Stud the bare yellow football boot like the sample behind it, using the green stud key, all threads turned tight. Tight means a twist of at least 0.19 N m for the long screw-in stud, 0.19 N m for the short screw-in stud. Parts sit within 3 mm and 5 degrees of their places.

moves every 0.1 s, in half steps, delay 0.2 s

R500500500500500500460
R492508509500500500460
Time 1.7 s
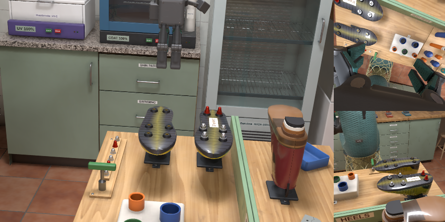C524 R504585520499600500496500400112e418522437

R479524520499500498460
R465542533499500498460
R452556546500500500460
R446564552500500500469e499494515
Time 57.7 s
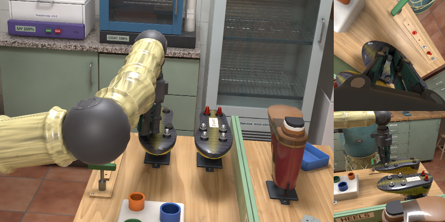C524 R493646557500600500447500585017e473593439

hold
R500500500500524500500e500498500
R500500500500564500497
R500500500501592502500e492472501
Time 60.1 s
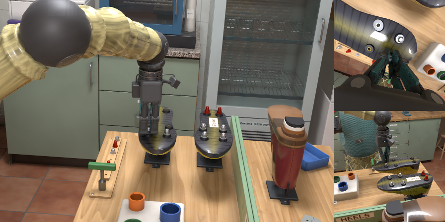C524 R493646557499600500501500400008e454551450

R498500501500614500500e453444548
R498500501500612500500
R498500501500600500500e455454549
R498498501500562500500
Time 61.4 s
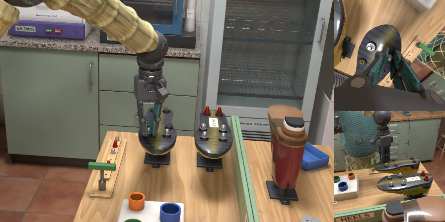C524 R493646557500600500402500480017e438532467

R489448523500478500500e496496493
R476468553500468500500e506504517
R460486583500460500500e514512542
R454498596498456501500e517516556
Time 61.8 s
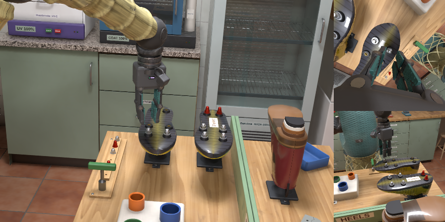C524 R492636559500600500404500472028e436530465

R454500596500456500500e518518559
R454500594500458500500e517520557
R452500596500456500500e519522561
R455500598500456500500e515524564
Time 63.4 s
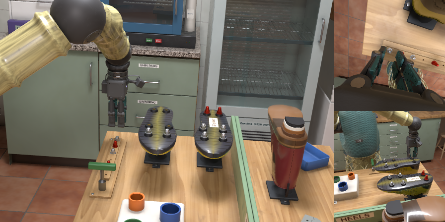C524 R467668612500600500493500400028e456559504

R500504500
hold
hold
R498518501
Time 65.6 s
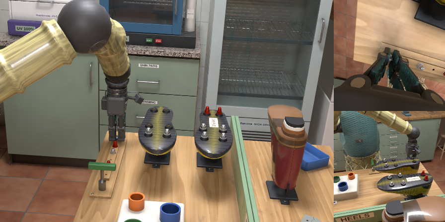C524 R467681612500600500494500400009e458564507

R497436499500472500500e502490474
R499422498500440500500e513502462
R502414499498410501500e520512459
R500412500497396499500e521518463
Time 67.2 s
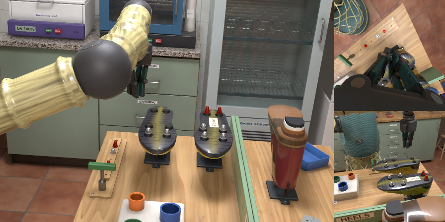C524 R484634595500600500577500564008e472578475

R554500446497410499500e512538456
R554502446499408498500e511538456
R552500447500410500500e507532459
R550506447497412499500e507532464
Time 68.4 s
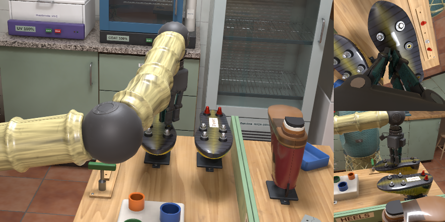C524 R508643570500600500431500572008e478601454

hold
hold
R500500500
R500502500
R500506500
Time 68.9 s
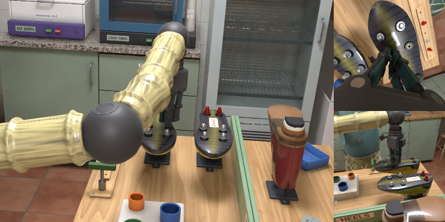C524 R508643570500600500431500572008e478600454

R500510500
R500510500
R500508500
R500508500
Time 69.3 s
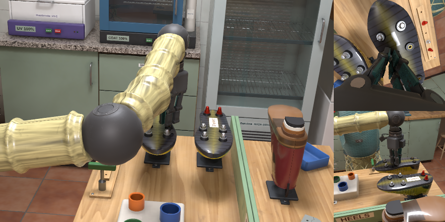C524 R508644570500600500431500572008e478601454

R500510500
R500500500
hold
hold
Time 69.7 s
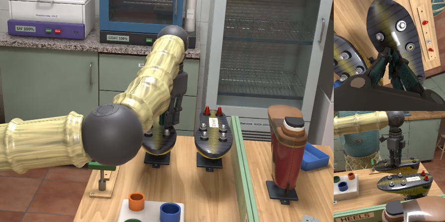C524 R508645570500600500431500572009e478601454

hold
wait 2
R500500500500544500500e498492501
R500502500500588500500
R501502502500604500500e495476504
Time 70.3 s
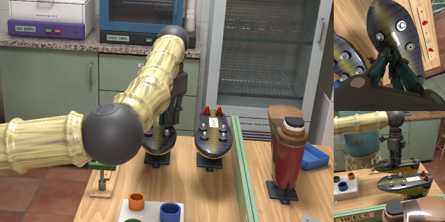C524 R508645570500600500434500575008e478601454

R501502502501606502500e496482501
R500502500501604502500e496482499
R500500500500604500500
R500500500500604500500e492472501
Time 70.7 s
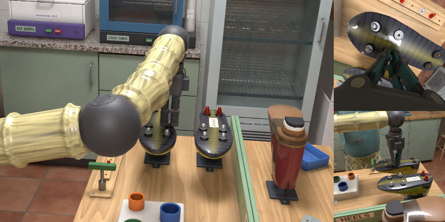C524 R508645570500600500506500600008e477597454

R500500500500602500500e494480500
R500500500500604500500
R500500500500606500500e491468503
R500500500500604500500
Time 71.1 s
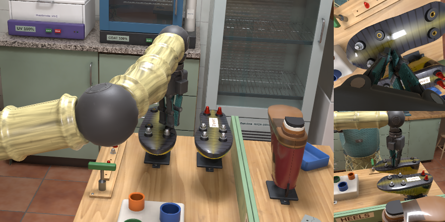C524 R508645570500600500575500566008e476591454

R500500500500602500500e489470504
R500500500500604500500e489472504
R500500500500604500500e487466506
R500500500500604500500e487464506
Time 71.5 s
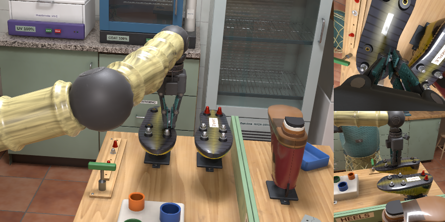C524 R508645570500600500600500492008e473584455

R500500500500604500500e485464507
R500498500500604500500e484464510
R500498500500604500500
R500498500500604500500e481460513
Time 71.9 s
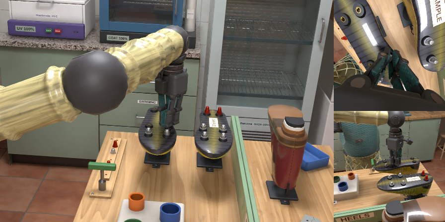C524 R508645570500600500564500423008e471577456

R500498500500604500500
R500496500502606499500e478456516
R500496500500608500500e478456516
R500496500500608500500e475454521
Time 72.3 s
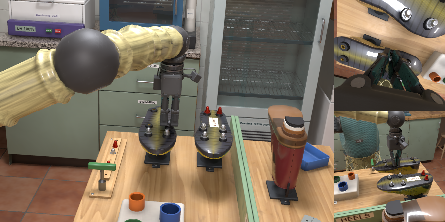C524 R508645570500600500490500401008e466568459

R500494500500608500500e470452525
R501494502500608500500e469452527
R500494500500604500500
R500494500499566498500e477466518
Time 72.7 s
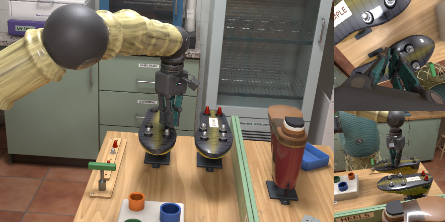C524 R508645570499600500420500440008e461558463

R500494500499524498500
hold
hold
R500496500500498500508
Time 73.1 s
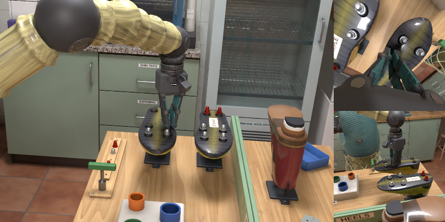C524 R508645570500600500403500477008e457552467

R500498500500492500500
R498500501500454500500e514520487
R498502501500412500500e527540474
R502504499500394500500e531548473
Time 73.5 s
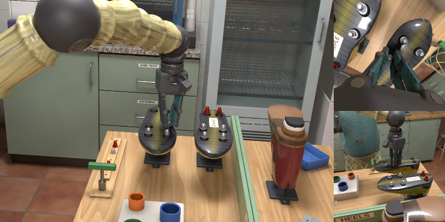C524 R508645570500600500405500470017e457552467

R500502500499392498500e530548475
R499500503499392498500e528548478
R500500500498392501500e525546481
R500502500498392501500e522544484
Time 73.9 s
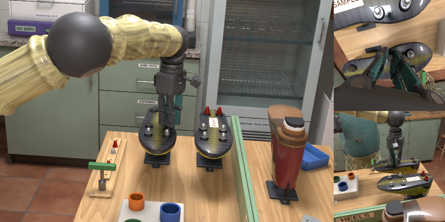C524 R508645570500600500454500411017e463561461

R500500500500394500500e520542485
R500500500499396498500e519540487
R500500500499396498500e518540490
R498502501498398501500e516538492
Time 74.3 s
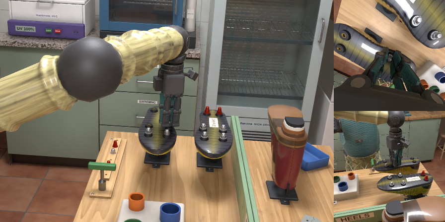C524 R508645570500600500534500406017e468571458

R498500501498398501500e515536493
R501500502500398500500e513532494
R500500500500396500500e513534494
R500500500499396498500e513534494
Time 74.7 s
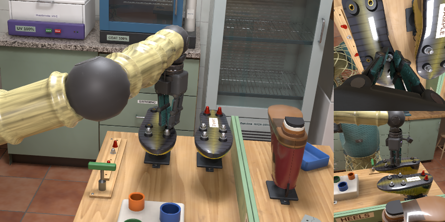C524 R508645570500600500591500458017e472579456

R500500500499396498500e511534496
R499500503500396500500e510530499
R498500501498396501500e510530499
R500500500499396498500e509530497
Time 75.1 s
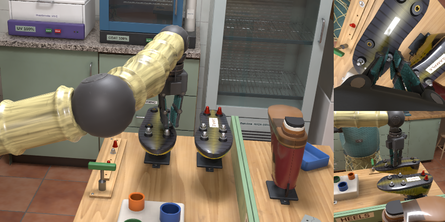C524 R508645570500600500594500535017e474587454

R500502500499396498500e508528499
R500500500500398500500e507524502
R499500503498398501500e507524502
R500500500499396498500e507524502
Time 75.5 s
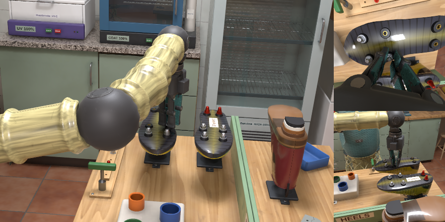C524 R508645570500600500540500591017e476593454

R500500500499396498500e506524500
R499500498500396500500e506524500
R498500501500400500490e505520503
R498500501500436500500
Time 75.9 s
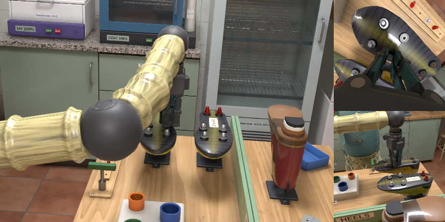C524 R508645570500600500464500593017e478599454

hold
R501498502500496500500
R501498502499504498500
R501498502500540500497e498490501
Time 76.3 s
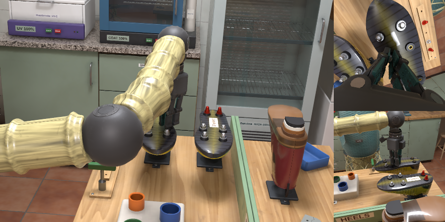C524 R508645570500600500431499573009e478601454

R500498500500582500500e497488499
R500498500500602500500
R500498500500606500500e494476500
R500498500500604500500
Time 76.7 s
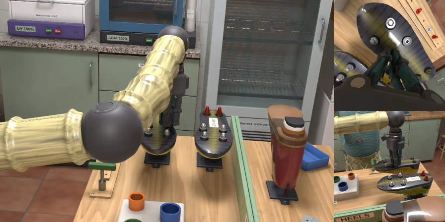C524 R508645570500600500465500594009e478600454

R500498500500604500500e494476500
R500498500502604499500
R500498500502604499500e492472503
R500498500500604500500e492476503
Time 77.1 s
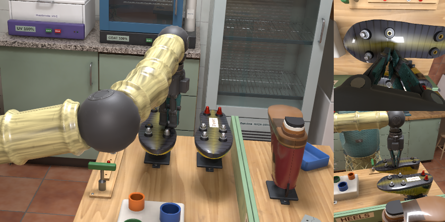C524 R508646570500600500542500591008e477594454

R500498500501604502500
R500498500500604500500e491470503
R500498500500604500500
R500498500500604500500e489468504
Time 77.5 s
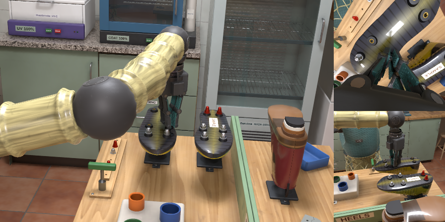C524 R508646570500600500594500533008e475588454

R500498500500604500500
R500498500500604500500e487466506
R500498500500604500500
R500498500502604499500e485464507
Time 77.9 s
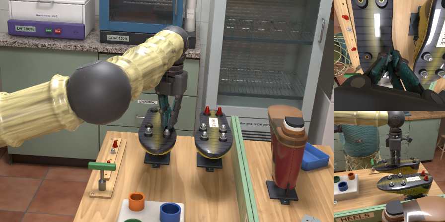C524 R508646570500600500590500456008e472581455

R500498500502604499500
R500498500501602502500e483464512
R500498500500602500500e484464514
R500498500500606500500
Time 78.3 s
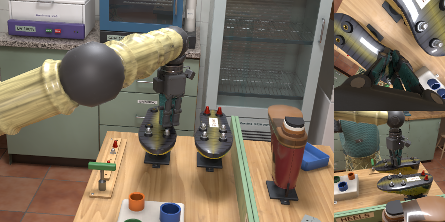C524 R508646570500600500531500405008e469573457

R500498500500608500500e477454518
R500498500500608500500e477458518
R500498500500608500500e474456522
R500498500500608500500
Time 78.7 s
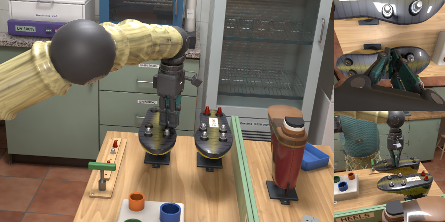C524 R508646570500600500452500412008e465564460

R500498500500606500500e469452527
R500498500500572500500
R500498500500528500500
hold
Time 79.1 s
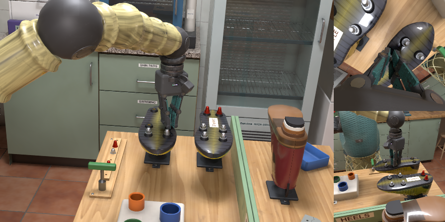C524 R508646570500600500404500471008e459554466

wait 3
R500496500
hold
hold
R498494501500500500508
R498494501500494500500
R498494501499454498500e514520487
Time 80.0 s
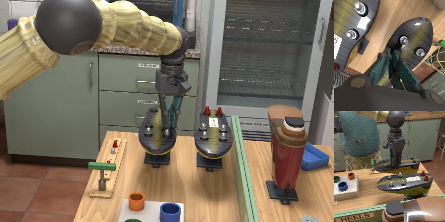C524 R508646570500600500403500476008e457553467

R500502500499412498500
R502504499500396500500e532550475
R500502500498392501500e532554475
R500500500498392501500
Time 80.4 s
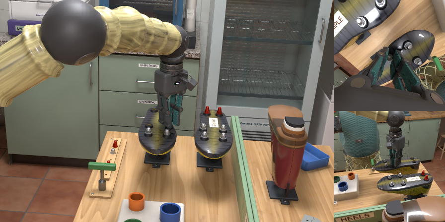C524 R508645570500600500423500437017e460556464

R501500502500392500500e524544483
R499500503500392500500e523546482
R499502498499396498500e520542485
R500500500499396498500e519540487
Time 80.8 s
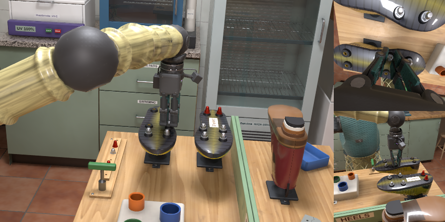C524 R508645570500600500494500400017e466567459

R499500503498396501500e518540492
R500502500498396501500e516538492
R500502500500396500500e514536491
R500498500499396498500e513534494
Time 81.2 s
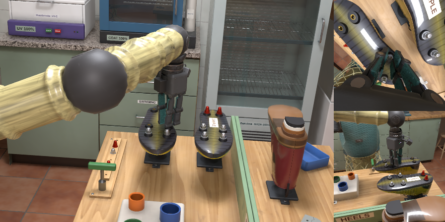C524 R508645570500600500567500426017e470576456

R500500500499398498500e513536496
R498500501500398500500
R500500500498396501500e509530497
R498500501497396499500e511536496
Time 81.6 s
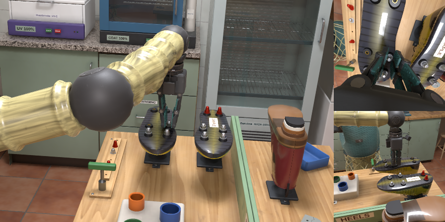C524 R508645570500600500600500496017e473584455

R501502502499396498500
R500500500500396500500e508526497
R498498501500396500500e509528501
R500500500500396500500e508528499
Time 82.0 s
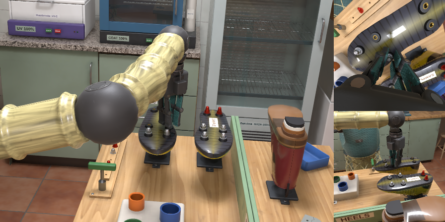C524 R508645570500600500573500568017e476590454

R500500500499396498500e508528499
R500500500499396498500
R498502501497396499500e505522503
R498500501497398499500e506528500
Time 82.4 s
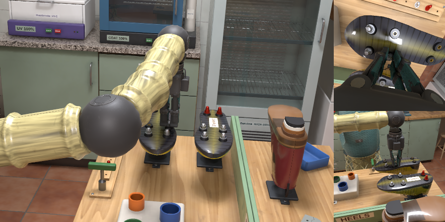C524 R508645570500600501502499600017e477597454

R501500502500402500490
R500500500500434500500e503510501
hold
hold
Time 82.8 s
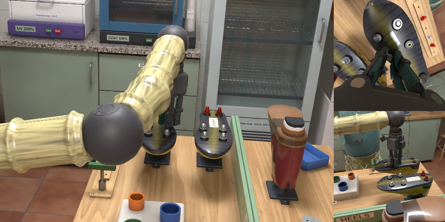C524 R508645570500600500435500576013e478601454

R500500500500506500500
R500500500500540500497e499492503
R500500500500580500500e497488499
R500500500501600502500
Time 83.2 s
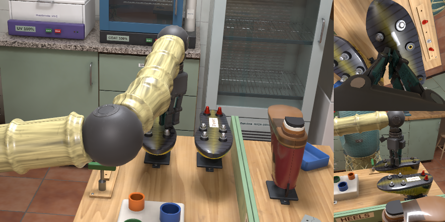C524 R508645570500600500435500576009e479602454

R500500500501604502500e494476500
R500500500500604500500e494478500
R500500500500602500500e494476500
R500500500500604500500e494476500
